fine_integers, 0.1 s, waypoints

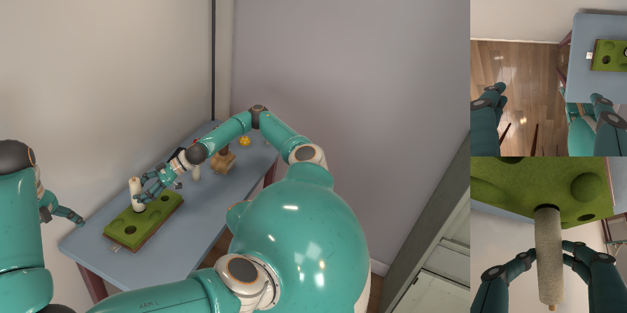R 526 9 109, 56 67 -49, -76 65 2, 32, tips 0 -24 145, 12 26 146, -12 25 146. L 432 349 280, 1 0 -100, 0 -100 0, 126, tips 0 75 145, 12 -74 147, -12 -74 147. Base. Camera -100 548 865, 36 -71 -61, -88 -48 5
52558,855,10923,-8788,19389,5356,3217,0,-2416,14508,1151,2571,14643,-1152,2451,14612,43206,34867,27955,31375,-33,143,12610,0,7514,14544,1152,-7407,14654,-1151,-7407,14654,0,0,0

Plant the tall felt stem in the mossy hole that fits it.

52558,855,9923,-8834,19512,5367,1782,0,-446,13764,1152,1010,14178,-1151,1005,14172,43269,34795,27986,31404,-14,44,12610,0,7515,14544,1152,-7409,14653,-1152,-7409,14653,-46,-99,3
